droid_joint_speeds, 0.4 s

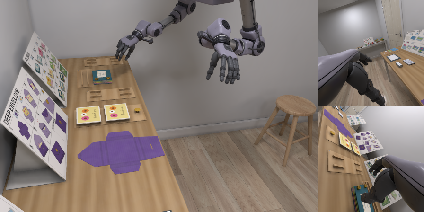R joints -48 15 124 4 -15 -14, 283 -311 142, 44 -16 -88, 85 38 36, 65, tips 15 7 125, 24 87 125, 5 87 125, -11 40 66, -27 38 60. L joints -27 6 138 -43 -74 78, 329 401 300, 45 18 -87, -30 -89 -34, 96, tips 15 12 123, 26 -105 124, 5 -106 125, -16 -106 122, -40 -102 103. Torso joints 683. Base. Camera 1123 1032 752, -55 -66 -50, -78 63 3

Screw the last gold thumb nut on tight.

done
